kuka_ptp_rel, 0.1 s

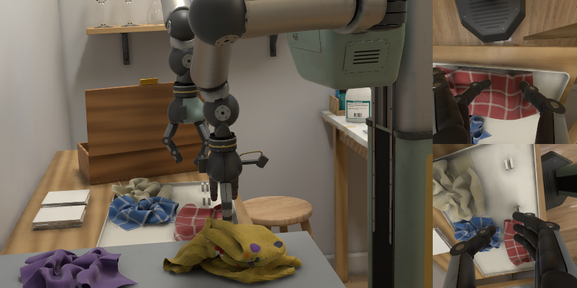R joints 114 25 -128 129 -56 1 27, 391 -123 126, 1 0 -100, -94 34 -1, 29, tips 0 -24 145, 23 22 146, 0 22 147, -23 23 147. L joints 92 22 -120 123 -63 -14 87, 351 86 37, -1 -2 -100, 19 98 -2, 49, tips 0 34 145, 23 -102 130, 0 -33 146, -23 -102 130. Torso joints 715. Base. Camera 666 1471 511, -21 -95 -22, -97 22 -5

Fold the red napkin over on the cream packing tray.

R: PTP_REL {A1 -0.05, A2 -0.12, A3 0.06, A4 -0.05, A5 -0.01, A6 0.01, A7 0.09}
R: GRIP(24.5)
L: PTP_REL {A1 0.72, A2 0.29, A3 0.19, A4 -0.04, A5 -0.11, A6 0.91, A7 -2.68}
L: GRIP(49.8)
